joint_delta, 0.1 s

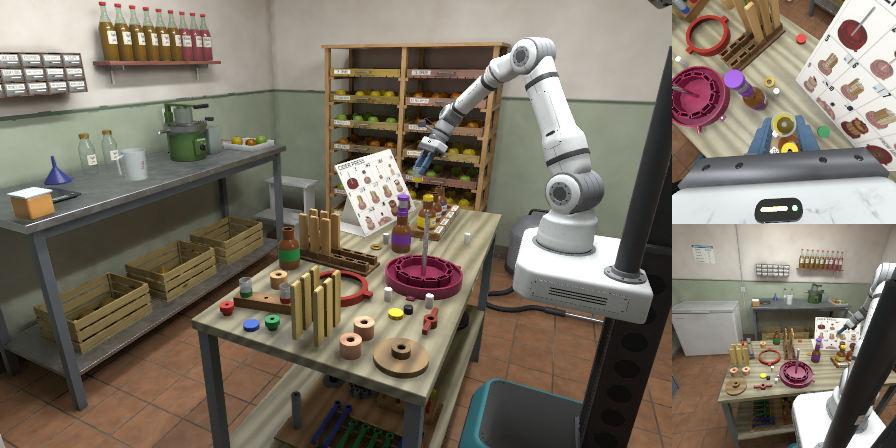R joints 36 25 104 41 54 74, 560 -220 266, 37 38 -85, 71 -71 0, 33. Torso joints 518. Base. Camera 135 1318 647, 42 -84 -35, -90 -45 0

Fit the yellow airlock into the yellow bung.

R523505496494510483492
